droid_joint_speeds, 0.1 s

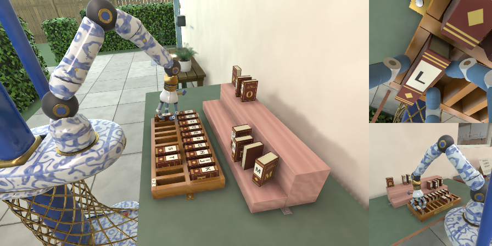R joints -23 34 1 106 9 51 107, 425 193 929, -21 5 -98, -1 -100 -5, 40, tips 0 -33 146, 20 15 145, -20 16 145. Torso joints 579. Base. Camera 430 -666 1430, 8 83 -55, 99 -14 -7

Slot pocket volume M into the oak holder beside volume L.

[0.02, -0.03, 0.00, 0.02, 0.00, 0.01, -0.02, 0.69, 0.000, 0.010, 0.002, 0.017, -0.002, 0.010, -0.012, -0.002, 0.010, -0.001, 0.000, 0.000, 0.00]
